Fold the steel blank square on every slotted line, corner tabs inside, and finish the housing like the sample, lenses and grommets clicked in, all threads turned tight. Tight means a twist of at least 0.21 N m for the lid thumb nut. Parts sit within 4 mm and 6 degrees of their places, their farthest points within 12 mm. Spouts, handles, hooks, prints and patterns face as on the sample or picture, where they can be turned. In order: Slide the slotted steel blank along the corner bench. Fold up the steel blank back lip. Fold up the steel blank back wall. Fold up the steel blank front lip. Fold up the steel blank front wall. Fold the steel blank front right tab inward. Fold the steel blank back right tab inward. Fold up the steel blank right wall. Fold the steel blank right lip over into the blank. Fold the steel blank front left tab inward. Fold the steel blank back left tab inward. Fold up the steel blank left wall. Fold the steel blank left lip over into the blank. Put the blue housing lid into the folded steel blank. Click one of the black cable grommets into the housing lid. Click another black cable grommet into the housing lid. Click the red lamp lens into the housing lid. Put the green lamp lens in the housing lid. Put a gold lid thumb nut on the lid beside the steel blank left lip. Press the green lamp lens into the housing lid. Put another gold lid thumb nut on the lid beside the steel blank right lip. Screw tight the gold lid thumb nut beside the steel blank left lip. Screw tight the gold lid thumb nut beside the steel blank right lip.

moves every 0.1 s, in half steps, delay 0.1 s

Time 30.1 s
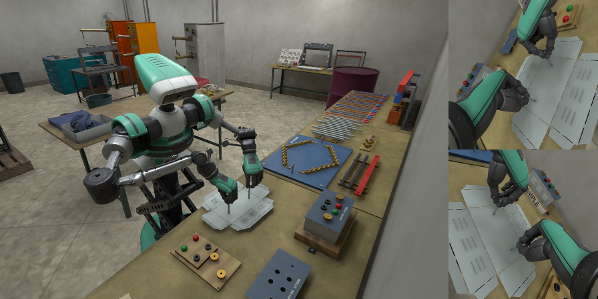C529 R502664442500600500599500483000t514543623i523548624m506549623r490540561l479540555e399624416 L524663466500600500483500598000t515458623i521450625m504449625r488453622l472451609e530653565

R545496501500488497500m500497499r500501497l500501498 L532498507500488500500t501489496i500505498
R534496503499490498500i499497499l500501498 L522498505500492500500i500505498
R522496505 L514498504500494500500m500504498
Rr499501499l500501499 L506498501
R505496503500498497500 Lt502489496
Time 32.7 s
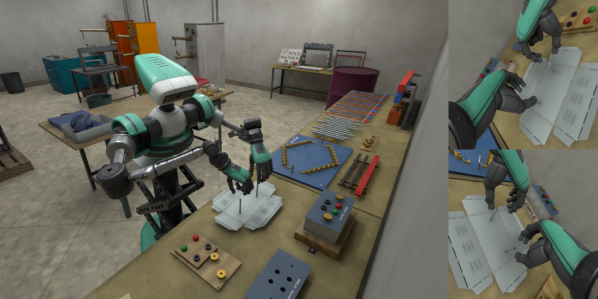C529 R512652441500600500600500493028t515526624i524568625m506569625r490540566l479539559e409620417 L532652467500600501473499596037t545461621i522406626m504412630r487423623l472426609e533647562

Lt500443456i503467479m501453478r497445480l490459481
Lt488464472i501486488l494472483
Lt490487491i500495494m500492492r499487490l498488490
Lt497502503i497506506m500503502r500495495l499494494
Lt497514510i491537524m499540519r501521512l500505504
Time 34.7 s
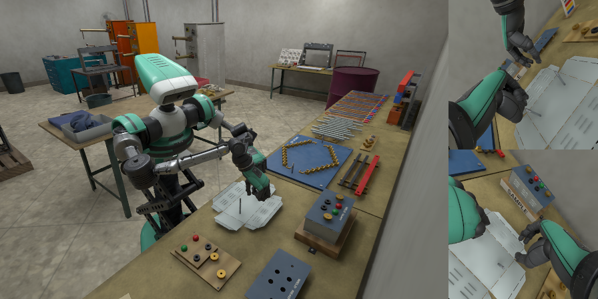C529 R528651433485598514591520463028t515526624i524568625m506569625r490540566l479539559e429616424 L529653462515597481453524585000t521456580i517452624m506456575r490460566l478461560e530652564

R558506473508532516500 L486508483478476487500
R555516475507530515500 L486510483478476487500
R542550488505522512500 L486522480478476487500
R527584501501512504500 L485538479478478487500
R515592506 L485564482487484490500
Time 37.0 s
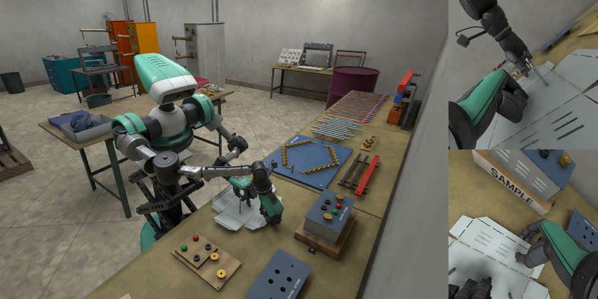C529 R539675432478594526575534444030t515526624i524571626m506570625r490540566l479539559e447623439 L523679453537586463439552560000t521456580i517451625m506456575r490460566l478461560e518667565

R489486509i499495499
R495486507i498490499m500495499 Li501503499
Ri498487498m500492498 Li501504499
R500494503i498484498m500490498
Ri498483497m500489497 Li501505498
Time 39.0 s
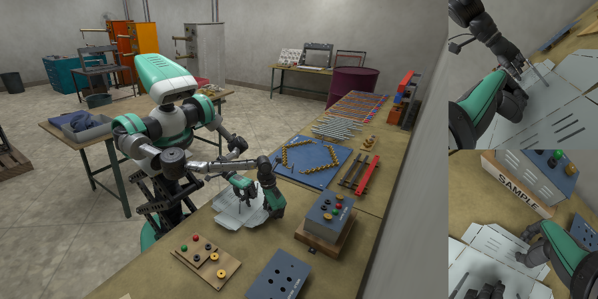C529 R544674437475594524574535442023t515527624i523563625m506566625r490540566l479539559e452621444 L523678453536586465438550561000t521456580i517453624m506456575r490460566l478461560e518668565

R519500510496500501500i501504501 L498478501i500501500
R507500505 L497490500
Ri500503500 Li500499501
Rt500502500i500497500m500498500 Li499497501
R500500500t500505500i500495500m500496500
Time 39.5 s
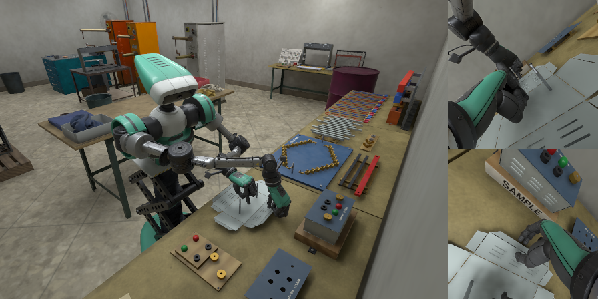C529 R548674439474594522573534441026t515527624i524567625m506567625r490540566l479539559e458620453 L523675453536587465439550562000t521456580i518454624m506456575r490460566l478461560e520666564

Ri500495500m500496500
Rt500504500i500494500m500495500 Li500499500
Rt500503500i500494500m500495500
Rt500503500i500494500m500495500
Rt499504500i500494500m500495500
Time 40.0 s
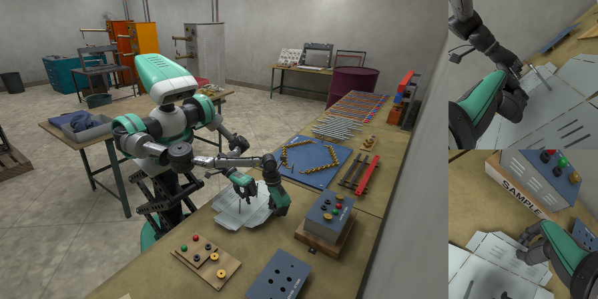C529 R548674439474594522573534441011t516533624i524557626m506560625r490540566l479539559e458620452 L523675453536587465439550562000t521456580i518454624m506456575r490460566l478461560e520666564

Rt499504500i500494500m500495500 Li500498501
Rt500499500m500495500
Ri499498499m500495500
Rt501512497i498491497m500496498
Rt504535484i495481491m499487491r500500497l500500498
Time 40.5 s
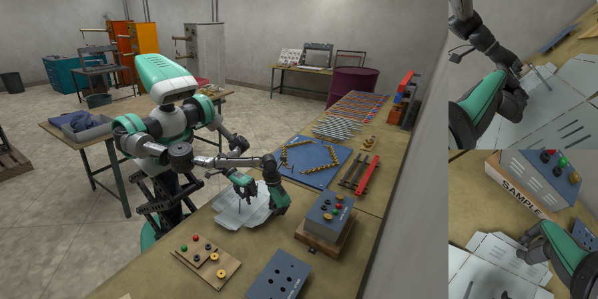C529 R548674439474594522573534441005t515533624i524553626m506553625r490540566l479539559e458620453 L523675453535587465439550562000t521456580i518453624m506456575r490460566l478461560e520666564

Rt508550467i492473485m498478484
Rt509552460i491469481m496476482r500500497l501500497
Rt509550462i492470482m496476483r500500497 L498496501
Rm497475482r500500497l501501498 L491474511
Rr500500497l500500498 L484452524
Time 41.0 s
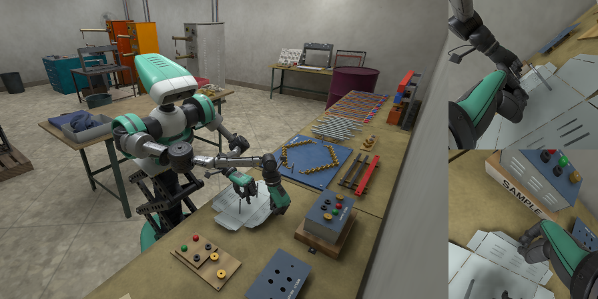C529 R548674439473594522573535441000t515540623i524551625m506551624r490540562l479540556e458619453 L522674453535587465439550562000t521456580i518452624m506456575r490460566l478461560e520666564

Rr500500497l500500498 L490440547503506503500
L506440570507514505500e533464561
Rr500501498l500501498 L529452585511520507500e538448596
R502500499497500497500 L549466590511524507500e532434622
R500500500490500488500 L562484587509524508500e521422634
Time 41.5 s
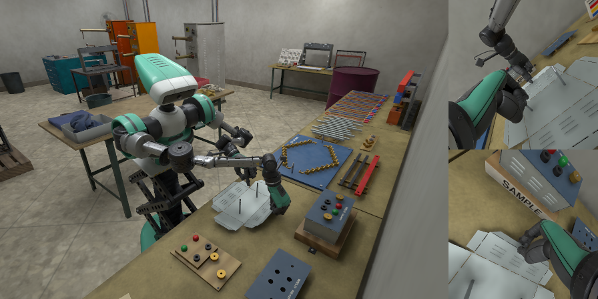C529 R548674439473594522573535441000t515540623i524550625m506551624r490540558l479540553e458619453 L524661469529589466445545570000t521456580i518452624m506456575r490460566l478461560e526659575

R496498501482500478500r500501498l500501498e454504429 L571494582509522508500
R491498502478500474500 L576502575509520508500
R491498502478500471500 L578502568508518506500
R492500506478500471500r499502499 L566504557507514505500
R492500506480500473500 L550502544504510505500
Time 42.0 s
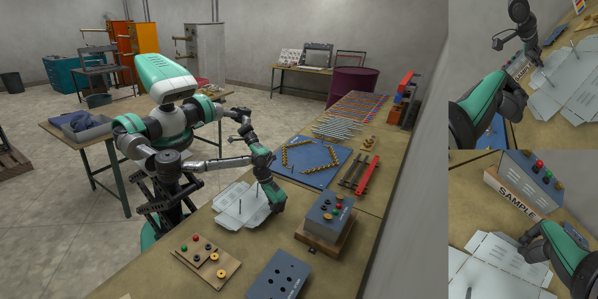C529 R547673439493600506577509437000t515540623i524550625m506551624r490542556l478542551e448620439 L543660489517593469457536583000t521456580i518452625m506456575r490460566l478461560e527636607

R492500506480500473500 L528502524
R492502506478500474500
R492504506477500472500
R494504505477500472500t509547464e477506482 L500500500
R494504505477500472500e483508486
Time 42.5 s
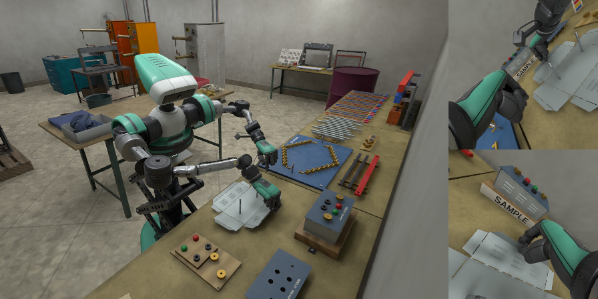C529 R546673440517598487576479438000t515542622i524551626m506552625r490543556l478542551e440622432 L548661493515594469459534585000t521456580i518452625m506456575r490460566l478461560e525628614

R494506505477500472500t509546466i490469481m497474480e485512489
R495506504478500471500
R495508504478500471500
R495508504477500472500
R497508503478500474500t508544467i489468480m497472478
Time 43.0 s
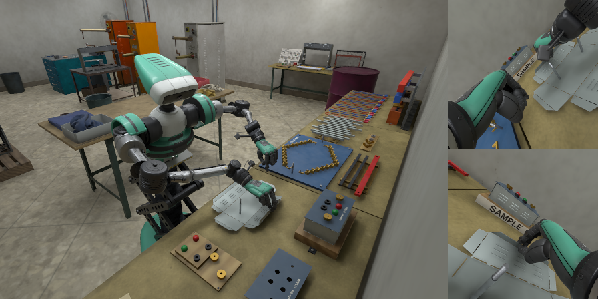C529 R545673441540586469567450445000t515543621i524552626m506553625r490543556l478542551e436625429 L548661493515594469459534584000t521456580i518452625m506456575r490460566l478461560e525628614

R498506501486500483500
hold
hold
Rt508543468i489467479
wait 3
R502504499495500494500t508542469m497471477
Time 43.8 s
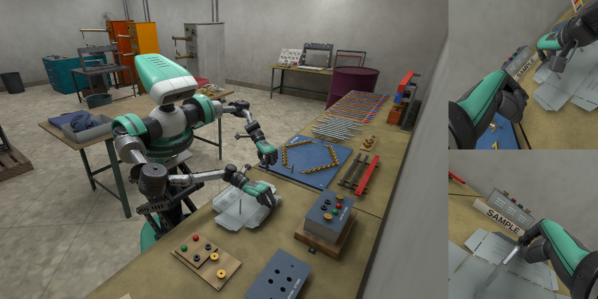C529 R545673441548580463562440450000t515543621i524552626m506553625r490543556l478542551e435628429 L548661493515594469459534584000t521456580i518452625m506456575r490460566l478461560e525628614

R500506500491500489500e504506505
R500506500491502492500 L500500500
R502504499
hold
R502504499499500498500t507542470m497471476
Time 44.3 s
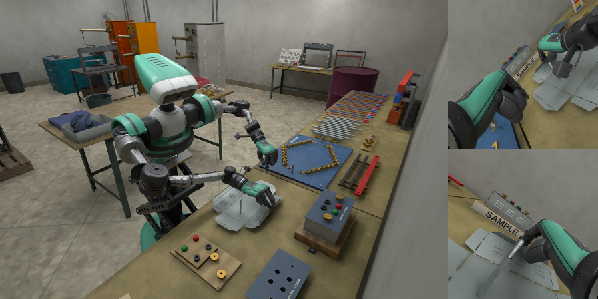C529 R545673441551576460559435452000t515544621i524552626m506553625r490543556l478542551e436629429 L548661493515594469459534584000t521456580i518452625m506456575r490460566l478461560e525628614

hold
hold
hold
R503502495507500512500t503524489i495481492m498483490
R505500493518500524500t501500500i500499500m500499500
R506500492523500530500t500499500i501500500m500501500
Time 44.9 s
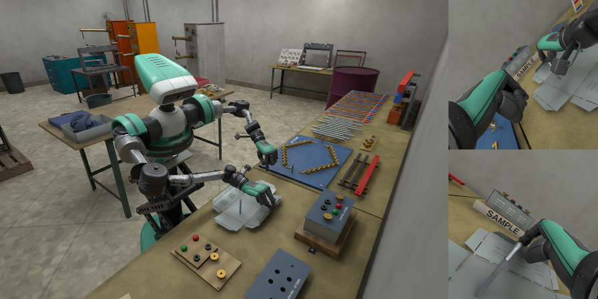C529 R545673441547580463562440450000t515543621i522554627m507554626r490543556l478542551e435628429 L548661493515594469459534584000t521456580i518452625m506456575r490460566l478461560e525628614

R508500494522500529500i501499499m499499499
R505498496513500518500t500500499i500500499m499500499e508482504
Rt500500499i500503500m500501499
Rt500493500i501511499m500508499r500499502l500499501
R500504500500500500500t500487502i501516497m500510500r501497503l501498505
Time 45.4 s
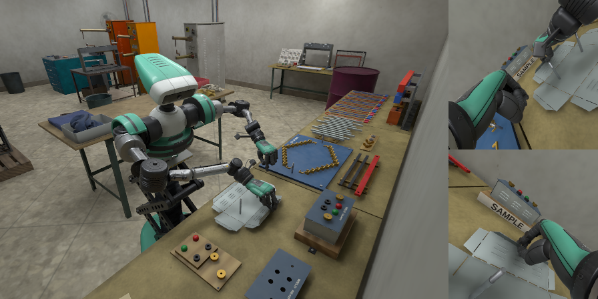C529 R545673441533591474571458443000t515540621i524554627m506556625r490543556l478542551e436624429 L548661493515594469459534584000t521456580i518452625m506456575r490460566l478461560e525628614

Rt500484503i500513497r500498506l500499504
R500502500t500483504i499504500r500499504l501498504
Rt499485503i499498501l501499504
R502500499t499483503i500500501m500504500r500500502l501500504
R502480499t499485502i500502500r500500502
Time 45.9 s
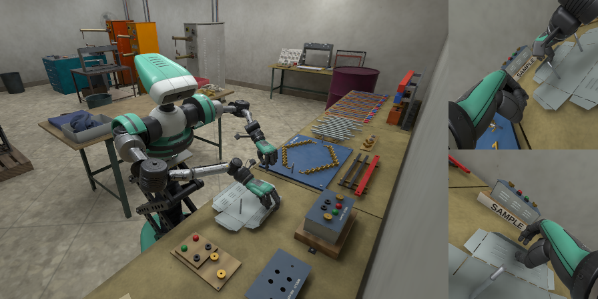C529 R545672441533591474571458443024t515527624i524566625m506565625r490540562l479539557e436624429 L548661493515594469459534584000t521456580i518452625m506456575r490460566l478461560e525628614

R500460497501500502500t500487501r500500502l500500502 L497500497
R498452494506500508500t500498500r500500502 L480498483499496498500
R495458488513500515500t500509499r500500502 L461496465497492497500
R493474482521500522500t500511499r500500502e497470497 L442496447495488497500
R493490480525498526500t500508499 L432494437493484495500
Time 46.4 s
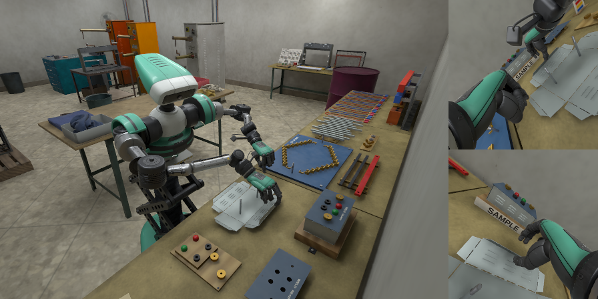C529 R545664439526595480574467441034t515519625i524568625m506569625r490540565l479539560e436619428 L543661488517593469456536582000t521456580i518452625m506456575r490460566l478461560e526633610

R493496480525498526500 L428494430492482494500
R495498481526498528500t500502500 L429498427492480494500
R495498481526498528500 L437508422492478494500e493576373
R495498481526498528500 L446518417491478492500
R493498482525498526500 L456528417491480492500
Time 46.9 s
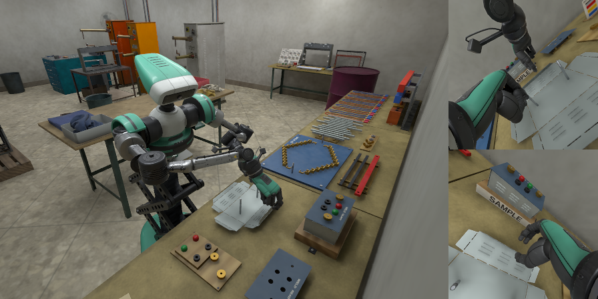C529 R542663435502600504579501438029t515525624i524568625m506569625r490540566l479539560e437616429 L525661469527590466444544570000t521456580i518452625m506456575r490460566l478461560e527656582

R493500482525498526500 L467534423491482492500
R493508482525500526500 L487544443495488494500
R494516484523500525500 L506550464497494497500e485512479
R497534490516498516500 L518550477e494506499
R499546496506498508500 L518544485e495504504
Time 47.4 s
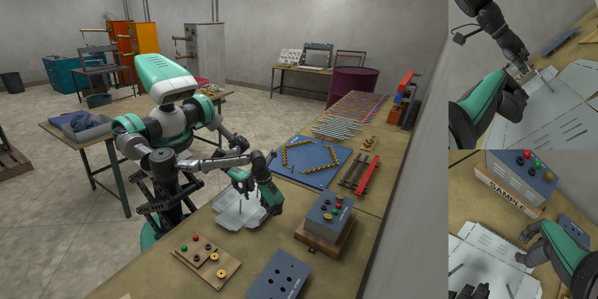C529 R540665431479594526575532443028t515525624i524568625m506569625r490540566l479539560e445616436 L521671454536587465439550561000t521456580i518452625m506456575r490460566l478461560e520666563

R499536498 L511528491
hold
hold
hold
hold
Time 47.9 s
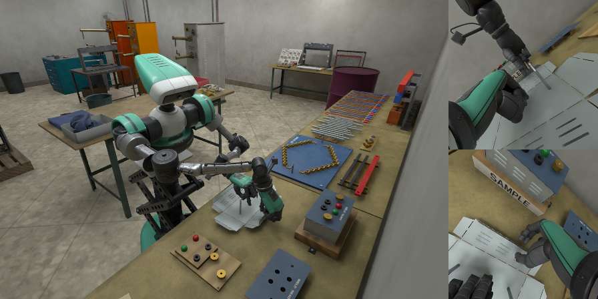C529 R539671431477594527575534444028t515525624i524568625m506569625r490540566l479539560e446619438 L523676452535587465439550561000t521456580i518452625m506456575r490460566l478461560e519666563

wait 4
L500498500
hold
hold
R498514501 L497508500
R497526503 L497518500
R492526506 L499524498
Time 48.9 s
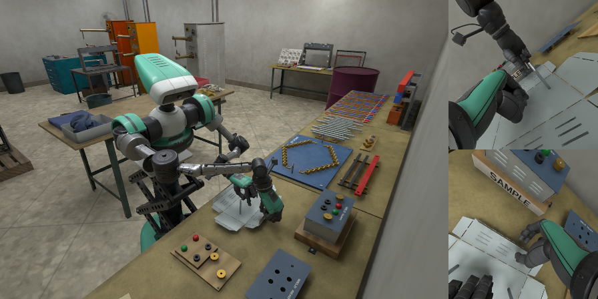C529 R539673431477594527575534444028t515525624i524568625m506569625r490540566l479539560e446619437 L523677452535587465439550561000t521456580i518452625m506456575r490460566l478461560e519666563

R488516510 L500522500
R483508514e482498481 L498526501i499499500
R483500514 L501534502
R486490509
R491484505 L504532499i499500500
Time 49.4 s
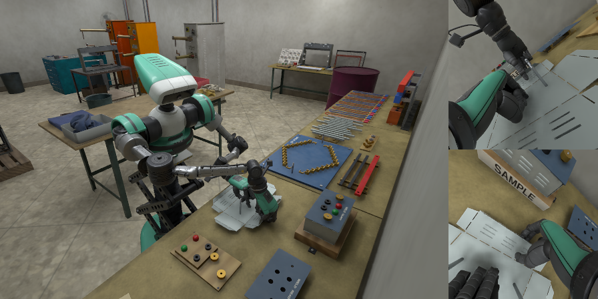C529 R535675435478594526575534444029t515525624i524570626m506569625r490540566l479539560e443621434 L523679452536585463439552560000t521456580i517450625m506456575r490460566l478461560e518668565

R494478505i500496499
R492472506i499492499m500497499 Li500501500
R492468509i499489499 Li500502499
R491470511i498487498m500494498 Li500503499
R489474512i498486498m500492498
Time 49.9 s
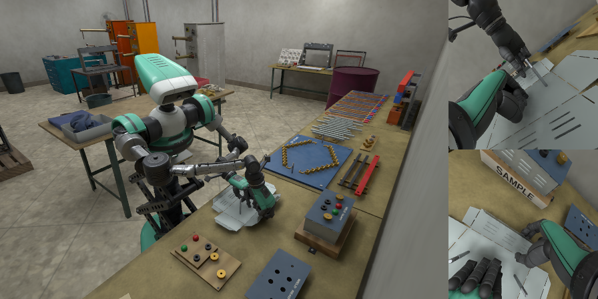C529 R533671436477594527575534443035t515525624i525576627m506574627r490540566l479539560e440619432 L523679452536585463439552560000t521456580i517450625m506456575r490460566l478461560e518668565

R485476513i498485497m500491497 Li500502499
R483478514i499485497m500490497 Li501504499
R482480515500500500500i498484496m499489497
R480484517i498483496m499488496 Li501505498
R480488517i498483496m499488496
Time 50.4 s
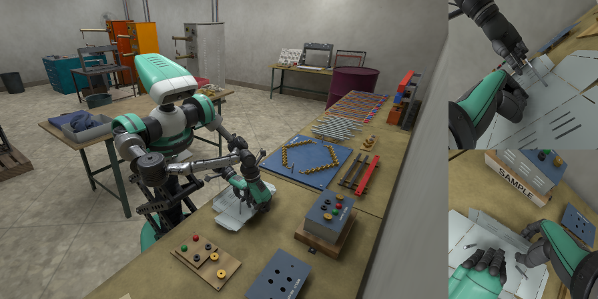C529 R529667439478594526575534443032t515525624i524573626m506573627r490540566l479539560e437617429 L523679452536585462439552560000t521456580i517450625m506456575r490460566l478461560e518668565

R486490512i498483496m500488496 Li501505498
Rm500488496 Li501506498
hold
Ri498485495m499489496 Li500503499
Li501505498
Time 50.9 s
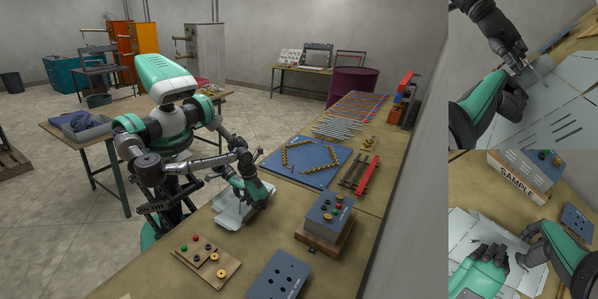C529 R527666440478594526575533443028t515525624i524569626m507569625r490540566l479539560e435617427 L522678452536585462439552560000t521456580i517451625m506456575r490460566l478461560e518668565

Li501506498
Ri498487496
Rm500492497 Li501506498
Ri498488497 Li501505498
Rm500493497
Ri499489497 Li500503499
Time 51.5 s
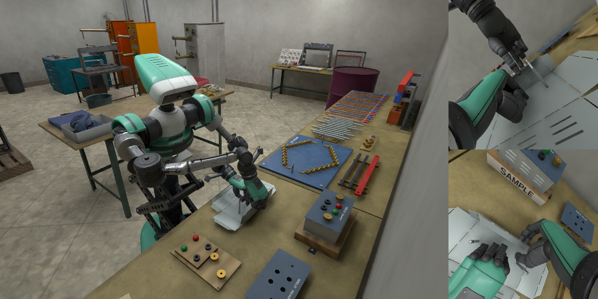C529 R527665441478594526575533443026t515526624i523566625m506566624r490540566l479539560e435617427 L523678452536585462439552560000t521456580i517454624m506456575r490460566l478461560e518668565

R496498508i499490497m500494498 Li501504498
R493496511m500495498
Rm500495499 Li500503499
Ri500490498m500495499 Li500502499
Ri500490498m500495499 Li500503499
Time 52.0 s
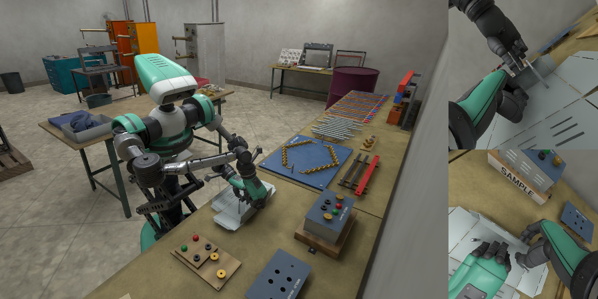C529 R526665441478594526575533443027t515526624i523567625m506567625r490540566l479539560e434617427 L522678452536585462439552560000t521456580i517453624m506456575r490460566l478461560e518668565

R500496503
R503478497503500500500i499490497m500495498 Li500503499
R502458490502502499500t500498500i499492497m500497498 L506532501i500502499
R489442493495504494500i498494498m500499499e483468488 L506516501
R475442498488504486500t500498500i500505501m500504501 L503498500507500502500i500501500
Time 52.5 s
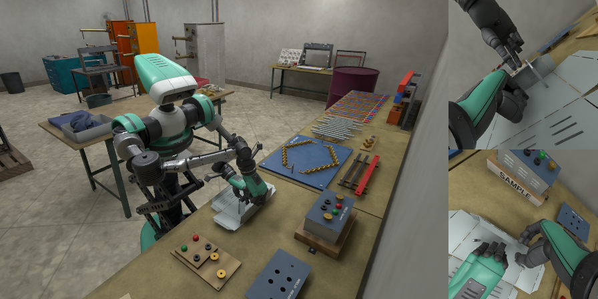C529 R525659440479594527575533442023t515525624i523560623m506564624r490540566l479539560e434615427 L522679452536586463439552560000t521456580i517453624m506456575r490460566l478461560e518668565

R463462512482502478500i501509502m500505501 L503480500504502502500i500503499
R455486524478502474500i501508502m500504501 L498468501503504500500i500501500e512484498
R452502533476502471500i500505501 L498474504500510500500i500499500e514482507
R453506534476502471500 L498488504502516499500i500498501e517482520
R454512533477502472500i500501500 L501500507503524500500i499497501
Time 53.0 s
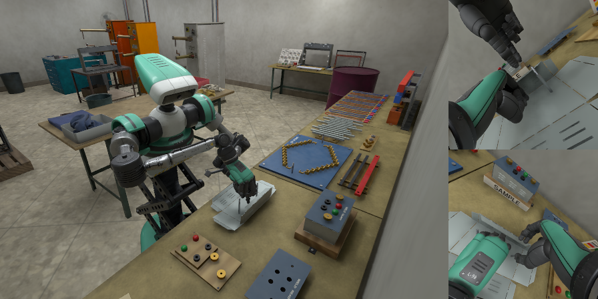C529 R516653445502600508577504436031t515523624i523570625m506570625r490540566l479539560e420611420 L522674452533587463442550565000t521456580i518455623m506456575r490460566l478461560e520665564

R456510532477502472500 L501500507504532502500
R453512531476502471500 L499500508504536502500i500499500
R452510533476502471500 L499498508504538502500
R452510533476502471500 L501498507504538502500
R456512532476504471500e496516498 L501498507504538502500i500502500
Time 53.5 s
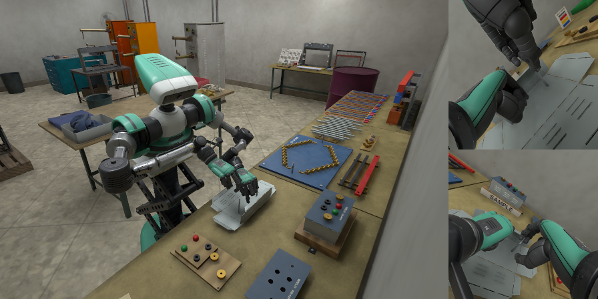C529 R505655452528595486572470438032t515523624i524570625m506570625r490540566l479539560e410614417 L522674454521588458464547581000t521456580i517452624m506456575r490460566l478461560e526659574

R456516534476504471500e506520501 L501500507504536502500
R457520539477502472500e518526506 L502500509504536502500i500501500
R460538552481502477500e540540514 L501498507504538502500i500499500
R468556561485502482500e563552526 L501498507504538502500
R481560558491500489500e564550530 L501500507504538502500
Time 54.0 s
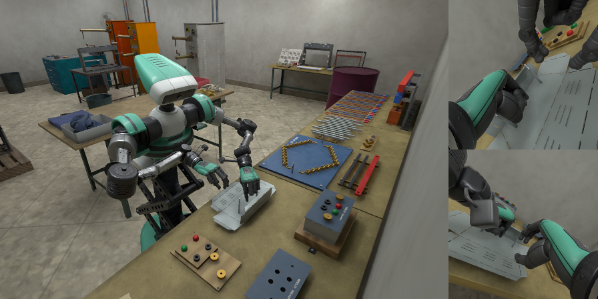C529 R494661463549581467560442445032t515523624i524570625m506570625r490540566l479539560e413621418 L521674456506590457493543590000t521456580i518454624m506456575r490460566l478461560e532648581

R493550545 L501500507507538502500
R498530525500500500500 L502498506507536502500i500498501
L499498506504536502500
L499500506504538502500
L498500507504538502500
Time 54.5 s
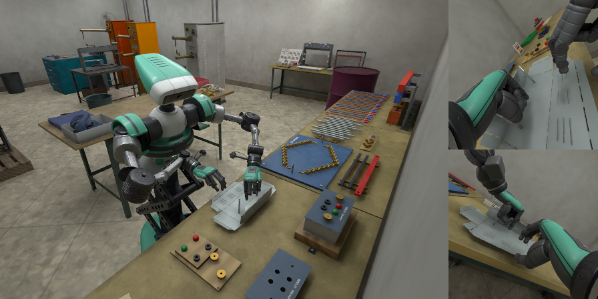C529 R493670470551578465558438446032t515523624i524570625m506570625r490540566l479539560e424630423 L521674458492592462523539589000t521456580i518453624m506456575r490460566l478461560e536637581

L497500505504538502500
L497500505506538501500
L498498504506538501500e500506463
L498498504504538502500
L498498504504538502500
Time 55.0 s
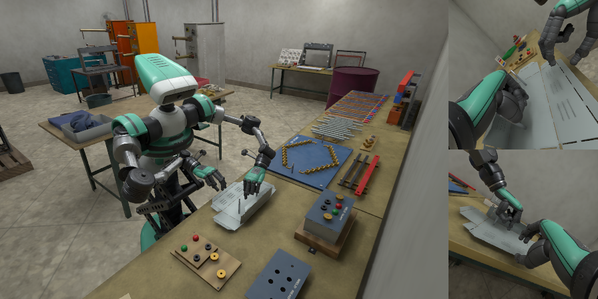C529 R493670470551578465558438446032t515523624i524570625m506570625r490540566l479539560e424630423 L520674459479593471552536578000t521456580i518453624m506456575r490460566l478461560e537639575

L497502505506538501500
L498506504504532499500
L497510503503522500500
L498506501501512502500
hold
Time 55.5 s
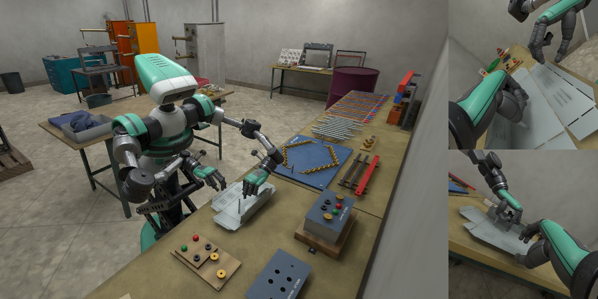C529 R493670470551579465558439446032t515523624i524570625m506570625r490540566l479539560e424630423 L519675461472594480571534562000t521456580i518453624m506456575r490460566l478461560e536640565

hold
hold
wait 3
R501514502 L498512504
R504526499 L498524504
R509526495 L498530504e500504503
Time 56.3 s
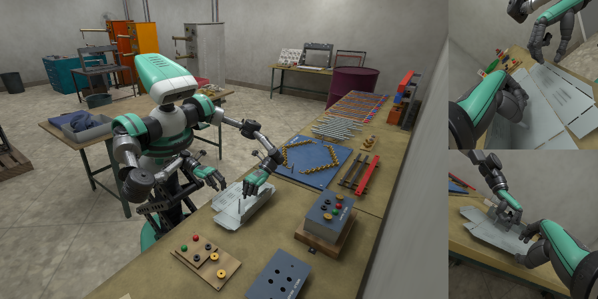C529 R493671470551578465558438446032t515523624i524570625m506570625r490540566l479539560e424630423 L520676461471594480571534561000t521456580i518453624m506456575r490460566l478461560e536641564

R514516491500502500500 L498526501e500502500
R517508489 L501528502502500499500i499499500
R518500485 L501536502
R516492484 L500538500
R513486487e499484496 Li499498501
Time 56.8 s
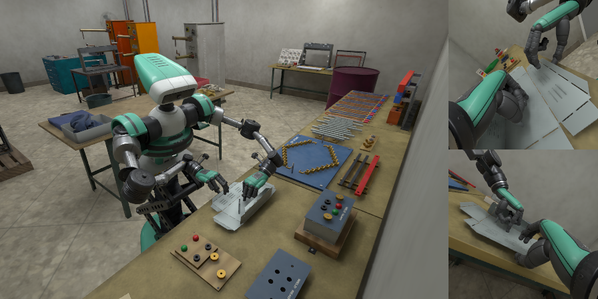C529 R496674469551578465557438446032t515523624i524570625m506570625r490540566l479539560e423631423 L519679461471593479571535561000t521456580i517453624m506456575r490460566l478461560e535641564

R514482488
R514480488t500507499
R512484490t500512499
Rt501517498
Rt501520498
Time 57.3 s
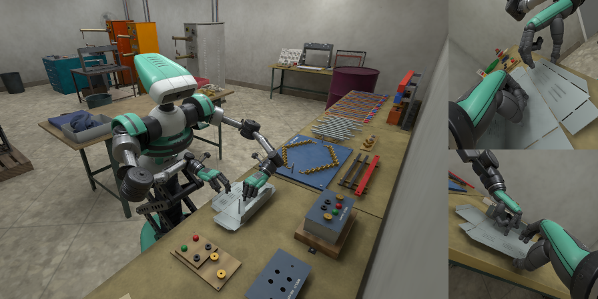C529 R498672467551579465558439446044t514511625i524570625m506570625r490540566l479539560e423629422 L519679461471593479571536561000t521456580i517452625m506456575r490460566l478461560e535642564

Rt502522497 Li499498501
Rt502524497
Rt502524496
Rt503524496 Li500499500
Rt503524496 L498538501
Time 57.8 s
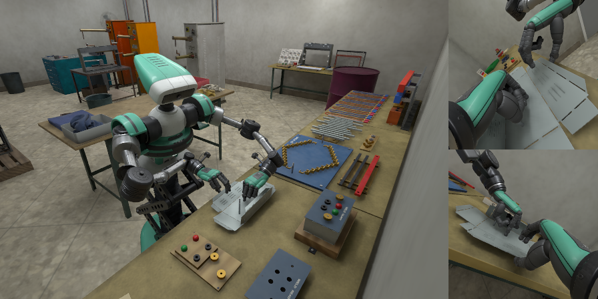C529 R498671467551579465558439446039t513517625i524570625m506570625r490540566l479539560e423629422 L520678461471593479571536561000t521456580i517451625m506456575r490460566l478461560e535642564

Rt503523496
Rt503521495 Li499497501
Li499497501
Li499498501
Rt503517496 Li499500500
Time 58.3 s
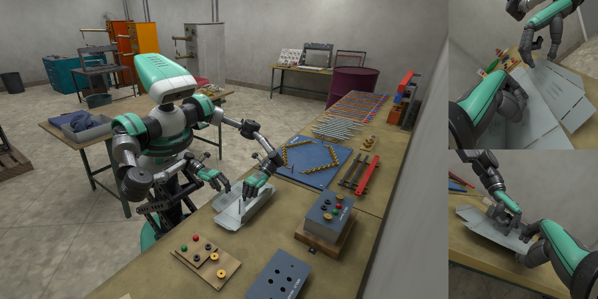C529 R498671467550579465558439446030t514525624i524570625m506570625r490540566l479539560e423629422 L520678461471593479571536561000t521456580i517450625m506456575r490460566l478461560e535642564

R506496495t502509498i500497500m500498500 Li500502499
R505502503497500500500t502510498i500496499m500497499r500500499l500500499 Li500503499
R503508516494498502500t502520495i499491498m500492497r500500497l500500497 L497534500i500501500
R502512524492498506500t504529490i498487496m499488495l501500497 L498520501i500501500
R501512526492500506500t503522492i499492498m499492497r500500497l501501497 L500506500
